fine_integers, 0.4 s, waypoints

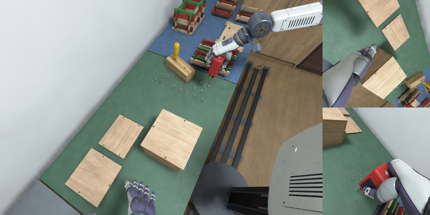R 417 -397 216, -1 6 -100, 91 41 2, 31, tips 32 25 123, 18 74 126, 4 67 124, -13 66 122, -27 68 110. L 446 159 267, 15 -95 -26, -28 -29 91, 31, tips 56 -103 74, 27 -145 95, 4 -154 102, -18 -145 97, -40 -123 85. Base. Camera 376 175 773, 26 -40 -88, -87 -49 -3
41717,-39715,21568,-16875,-26022,-729,3129,3240,2468,12340,1788,7449,12557,396,6747,12393,-1251,6587,12166,-2711,6781,10956,44626,15937,26722,18423,-1594,3340,3098,5585,-10341,7427,2660,-14525,9510,428,-15354,10193,-1762,-14513,9743,-4034,-12295,8475,0,0,0

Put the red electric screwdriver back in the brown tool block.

44901,-40931,23922,-17726,-25413,-862,1640,2755,6072,10844,1999,4892,11843,467,5771,12020,-1253,6583,12169,-2701,6778,10957,44588,15978,26747,18418,-1596,3344,3085,5633,-10345,7465,2705,-14482,9580,398,-15284,10259,-1756,-14511,9748,-4040,-12351,8419,2,-10,-1
